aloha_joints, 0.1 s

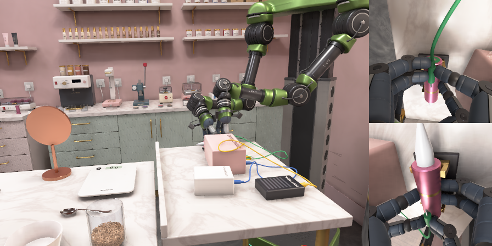R joints 11 11 90 60 -83 119, 574 -165 23, 4 42 -91, -54 -76 -37, 23, tips 0 -21 128, 12 19 129, -12 20 129. L joints -45 32 71 -38 -101 -91, 537 -147 44, 2 -8 -100, 63 77 -5, 4, tips 0 13 127, 12 -8 130, -12 -8 130. Torso joints 665. Base. Camera 1457 500 401, -70 -67 -24, -69 73 -3
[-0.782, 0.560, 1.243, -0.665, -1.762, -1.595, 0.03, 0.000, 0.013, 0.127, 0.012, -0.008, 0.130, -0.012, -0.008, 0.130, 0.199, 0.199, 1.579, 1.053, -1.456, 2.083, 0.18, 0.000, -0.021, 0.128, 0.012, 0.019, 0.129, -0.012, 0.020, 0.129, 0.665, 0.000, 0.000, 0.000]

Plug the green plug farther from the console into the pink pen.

[-0.782, 0.560, 1.218, -0.660, -1.745, -1.582, 0.00, 0.000, 0.010, 0.127, 0.012, -0.003, 0.128, -0.012, -0.005, 0.128, 0.199, 0.201, 1.578, 1.052, -1.456, 2.085, 0.07, 0.000, -0.003, 0.118, 0.012, 0.004, 0.121, -0.012, 0.004, 0.122, 0.664, 0.000, 0.000, 0.000]
